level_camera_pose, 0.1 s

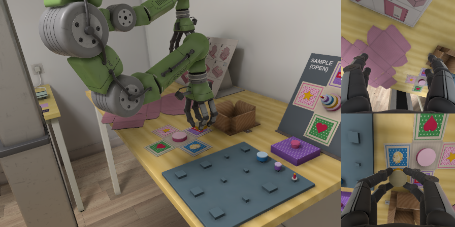R 64 396 818, 1 100 0, -59 1 80, 20, tips 19 -18 146, 18 18 146, -18 17 146, -18 -18 146. L 46 227 1222, 0 100 0, 73 0 -69, 126, tips 18 74 147, 18 -74 147, -18 -74 147, -18 74 147. Base. Camera 476, -4 39 92, 99 10 0
R516599454501600500441501580020t500500500i500500500m500500500r500500500 L511557556500600500573500431126t500500500i500500500m500500500r500500500 B500500500

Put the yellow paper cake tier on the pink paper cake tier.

R505599462500600500441500580005t499510496i500484494m500486495r500514495
